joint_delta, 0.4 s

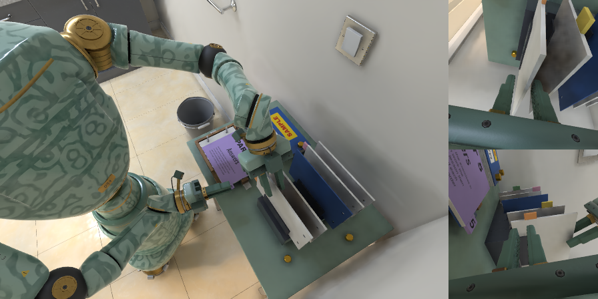R joints 66 1 -120 82 -34 -69 -129, 461 169 96, 70 71 2, -8 5 100, 13. L joints 67 40 -54 96 89 -92 40, 596 185 207, 43 -27 -86, 54 84 0, 26. Torso joints 343. Base. Camera 637 -45 750, -32 42 -85, 87 49 -8

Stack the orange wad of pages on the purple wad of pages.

R501501501502499499500500 L495499499500493506498474 B500500500
